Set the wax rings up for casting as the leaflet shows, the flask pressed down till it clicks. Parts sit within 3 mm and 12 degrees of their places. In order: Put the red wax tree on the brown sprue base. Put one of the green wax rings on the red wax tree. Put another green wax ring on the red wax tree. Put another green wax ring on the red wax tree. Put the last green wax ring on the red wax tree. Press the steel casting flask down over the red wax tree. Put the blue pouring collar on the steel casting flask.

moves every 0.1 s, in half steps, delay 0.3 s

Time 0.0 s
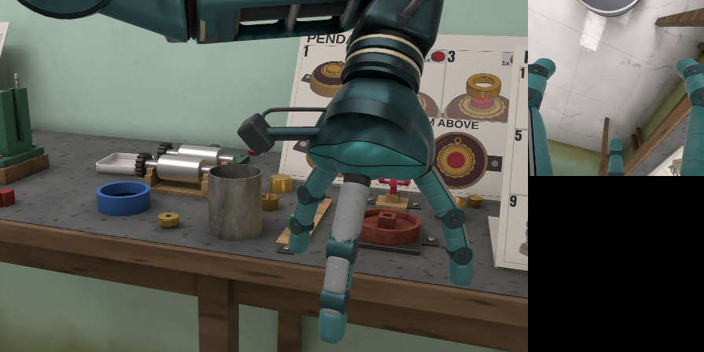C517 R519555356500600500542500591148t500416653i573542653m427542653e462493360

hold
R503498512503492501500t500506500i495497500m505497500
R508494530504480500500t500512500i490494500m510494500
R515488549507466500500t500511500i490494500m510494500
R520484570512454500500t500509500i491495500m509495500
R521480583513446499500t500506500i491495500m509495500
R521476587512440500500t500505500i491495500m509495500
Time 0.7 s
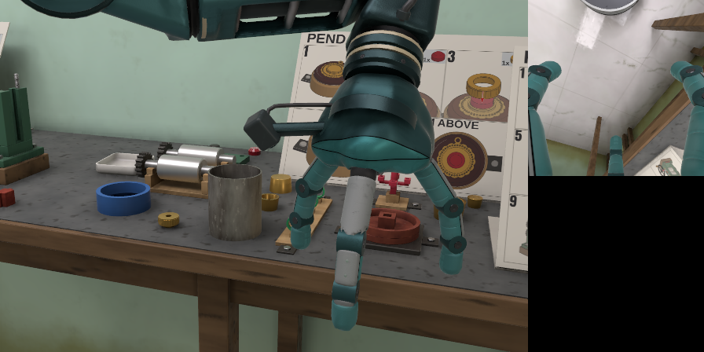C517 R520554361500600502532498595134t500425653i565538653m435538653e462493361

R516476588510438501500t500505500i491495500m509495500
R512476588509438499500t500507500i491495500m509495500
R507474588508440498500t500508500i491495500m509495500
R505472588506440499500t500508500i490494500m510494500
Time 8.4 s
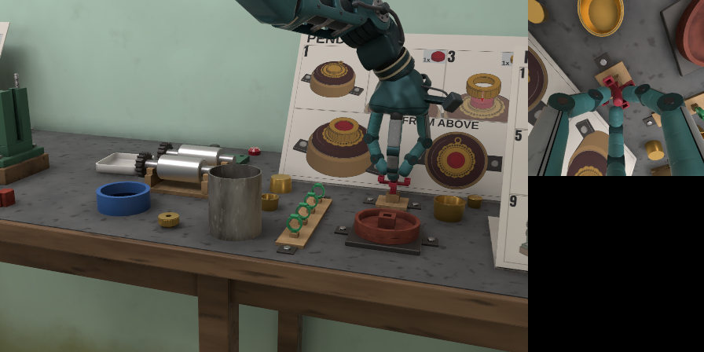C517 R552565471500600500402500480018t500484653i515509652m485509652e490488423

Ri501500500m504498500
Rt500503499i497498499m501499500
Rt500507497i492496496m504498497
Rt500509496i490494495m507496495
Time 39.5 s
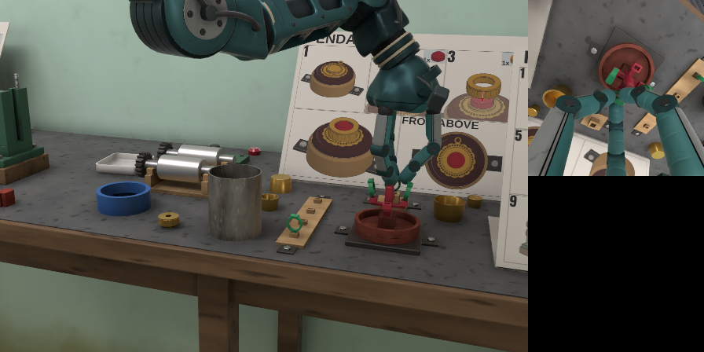C517 R546558440500600500405500531008t500490652i512507653m489507653e477504405

Rt500498500i499500500m498501500
Rt500498500m498501500
Rt500498500
Rt500498500m498501500
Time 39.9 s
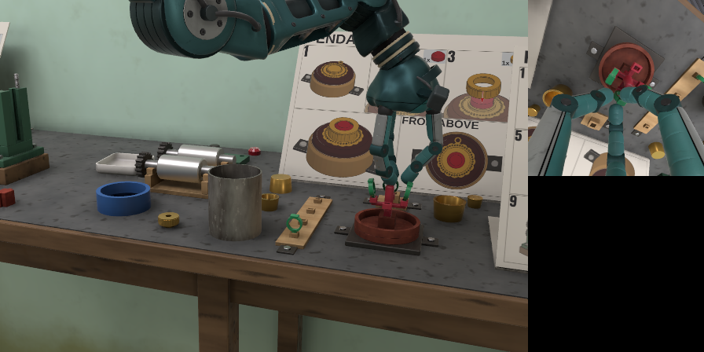C517 R546558440500600500405500531012t500487652i513507652m487508653e477504405

Rt500498500
Rt500497500m498501500
Rt500497500
Rt500497500m498501500
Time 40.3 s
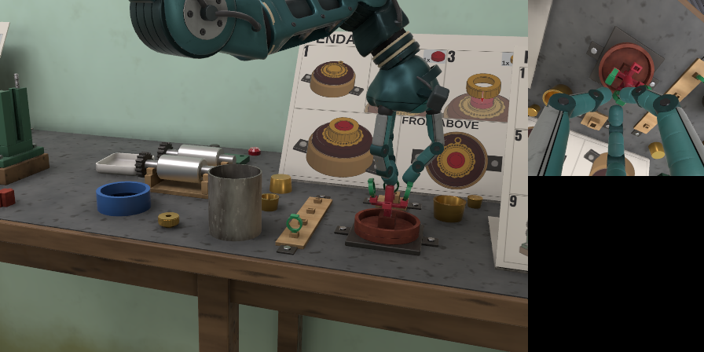C517 R546558440500600500405500531015t500485652i512507652m485509653e477504405

R498496501
R498492501m498501500
R498480501
R497464503m498501500
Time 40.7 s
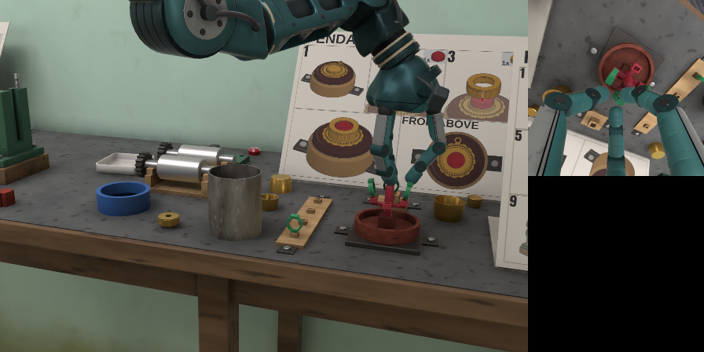C517 R546558440500600500405500531019t500481652i512507652m483510653e477504405

R491458511m498501500
R481462518m498501500
R483476514
R492492506
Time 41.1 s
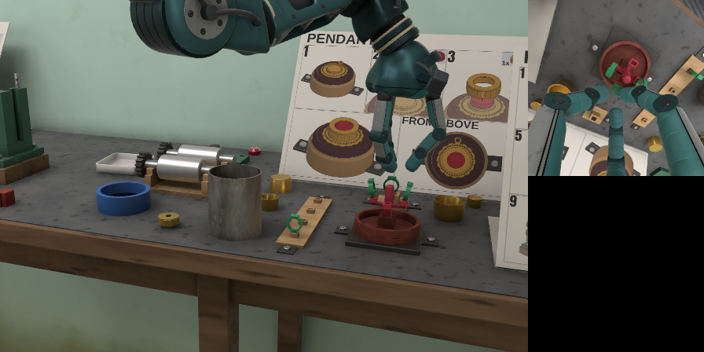C517 R545552441500600500405500531020t500480652i512507652m481511653e477504405

hold
hold
hold
hold
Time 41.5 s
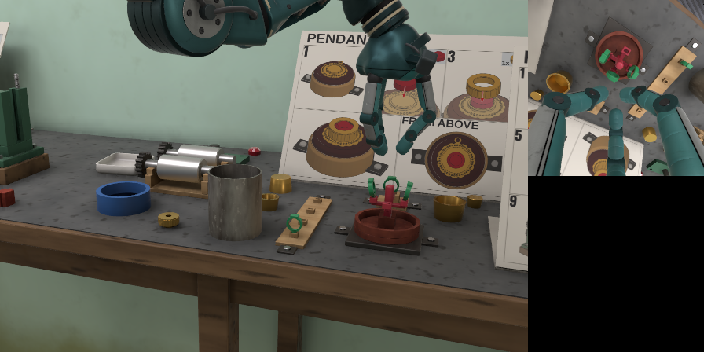C517 R542548443500600500405500531021t500480652i512507652m480512653e476504407

R482500494i505503500m504498500
R460504487
R441516479
R428528477
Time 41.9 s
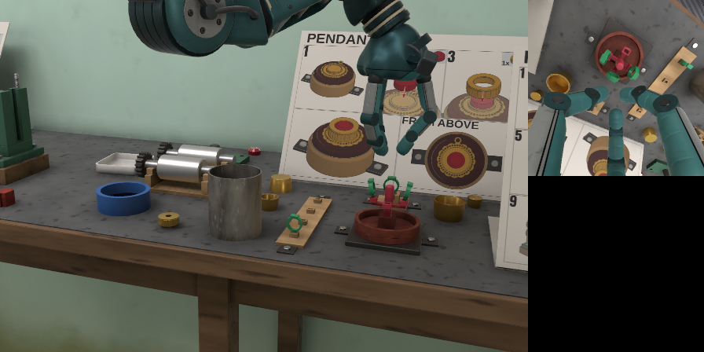C517 R542548443500600500405500531021t500480652i512507652m480512653e476504407

R421534475
R420536473
R423540473
R431542477
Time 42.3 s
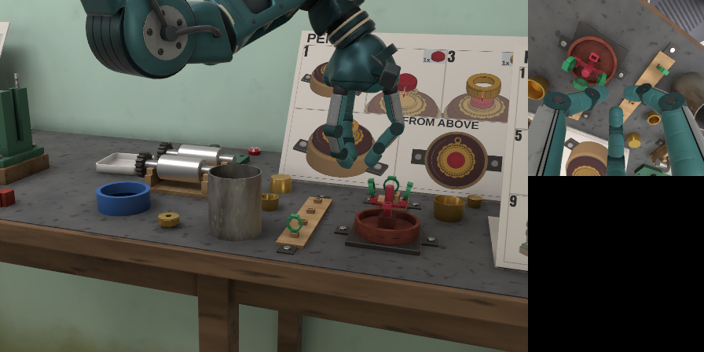C517 R529552438501600500405501531022t500480652i517510652m483510653e467509400

R453548484
R475552492
R490544498
R499532498
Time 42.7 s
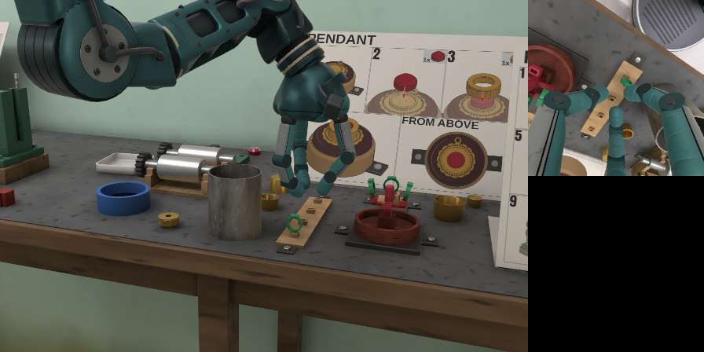C517 R513561432501600500405501531022t500480652i517510652m483510653e453513390

R500516500
R500504500
hold
hold
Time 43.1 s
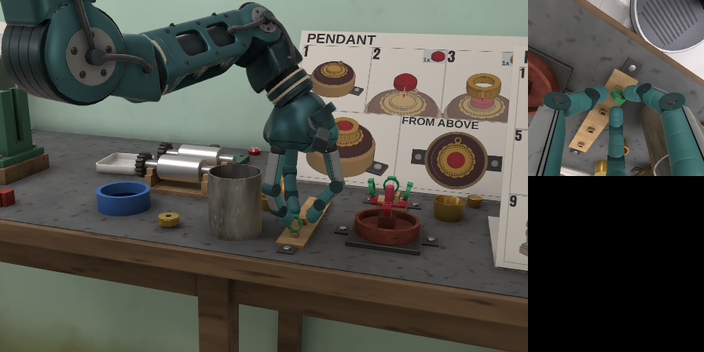C517 R511570432500600500405500531022t500480652i517510652m483510653e451514387

Rt500505500i496497500m505497500
hold
Rt500505500i496497500m505497500
Rt500505500i495497500m505497500
Rt500505500i495497500m505497500
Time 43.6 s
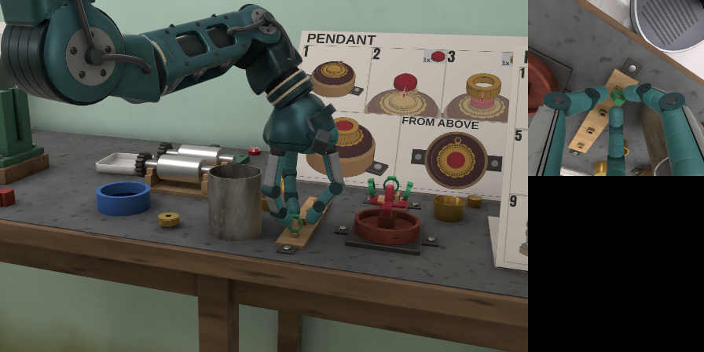C517 R511570432500600500405500531021t500481652i517510653m484509653e451514387

Rt500505500i495497500m505497500
Rt500505500i500500499m501500499
Rt500503500
Rt500503498i493496496m508496496
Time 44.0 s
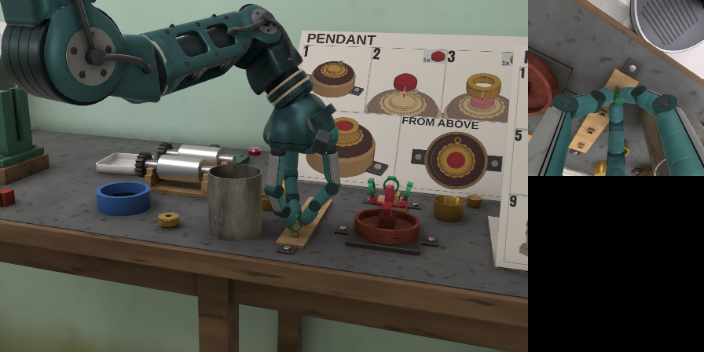C517 R511570432500600500405500531008t500488652i512507653m490506653e451514387

Rt500504497i489494495m512494495
R500490500m511494495
R500472500m510495495
R510454499i491495496
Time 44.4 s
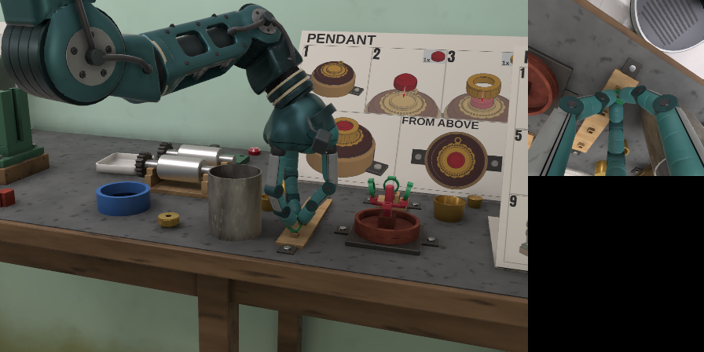C517 R511570432500600500405500531006t500492653i512507653m490506653e451514387

R526436499m510495495
R546432498m510495495
R566438497i490495495m510495495
R580454496
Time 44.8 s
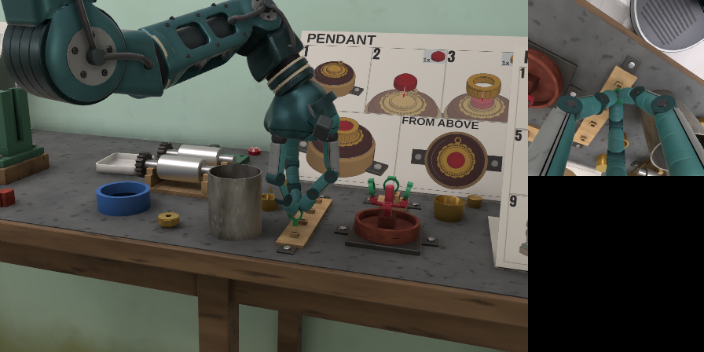C517 R512564432500600500405500531004t500492652i511506653m491505654e451514388

R590470495
R589488494
R579504494i490495495m510496494
R554518496i490496495m510496494
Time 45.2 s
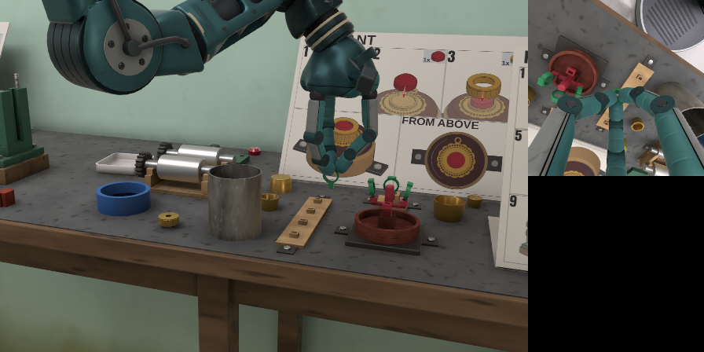C517 R525551431500600500405500531004t500492652i511506653m491505654e461512394

R524530498i490496495m510496494
R503528500i490496495m510496495
Ri490496495m510496495
R498502501i490496495m510496495
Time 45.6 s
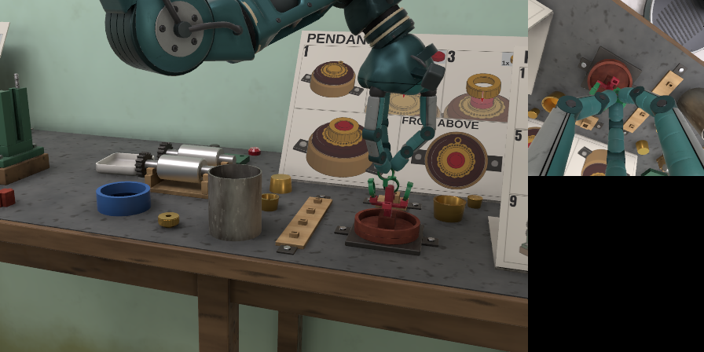C517 R542551430499600500405500531004t500492652i511506653m491505653e472508399

Ri490496495m510496495
Ri490496495m510496495
R500502500i490496495m510496495
R498506501i490496495m510497495
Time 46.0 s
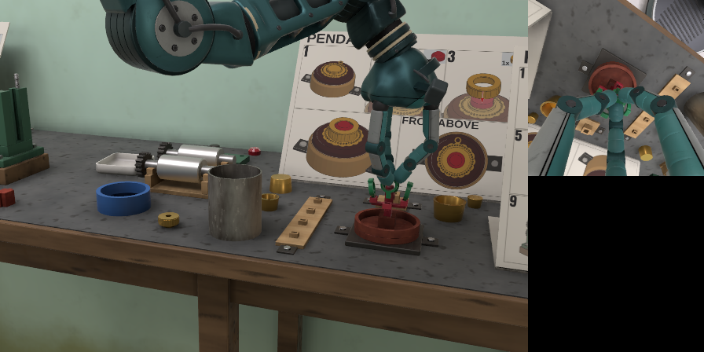C517 R542555430500600500405500531004t500492652i511506653m491505653e472508399

R498508501i490496495m510497495
R498506501i490496495m510497495
R499506498i490496495m510497495
Ri490496495m510497495
